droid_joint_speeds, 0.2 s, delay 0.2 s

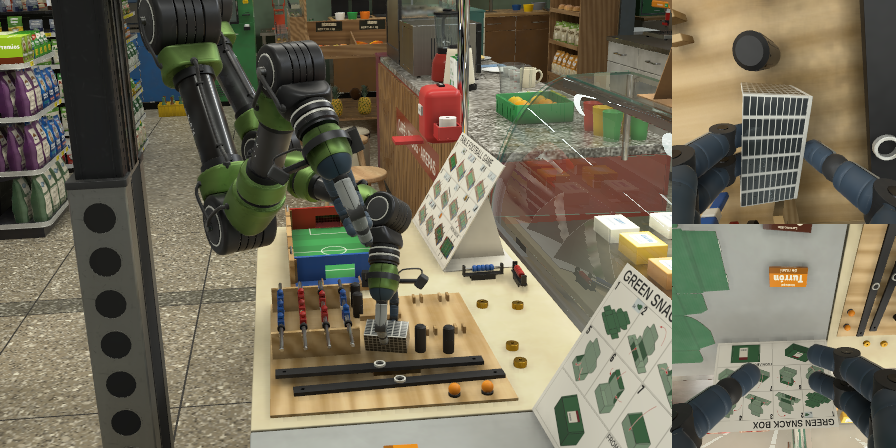R joints 64 27 121 0 -104 -150, 345 -665 1209, 35 2 -94, -6 100 0, 36, tips 0 -27 145, 12 26 147, -12 26 147. L joints -49 31 52 32 -66 114, 431 -251 854, 3 9 -100, -29 -95 -10, 30, tips 0 23 144, 12 -24 146, -12 -24 146. Torso joints 727. Base. Camera 234 -1723 1559, 7 95 -31, 100 -8 -4

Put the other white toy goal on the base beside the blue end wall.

[0.00, 0.00, 0.00, 0.00, 0.00, 0.00, 0.72, 0.000, 0.000, 0.000, 0.000, 0.000, 0.000, 0.000, 0.000, 0.000, 0.24, -0.21, 0.29, 0.08, -0.16, -0.15, 0.87, 0.000, -0.011, -0.003, 0.000, 0.010, -0.003, 0.000, 0.005, -0.002, 0.000, 0.000, 0.000, 0.00]
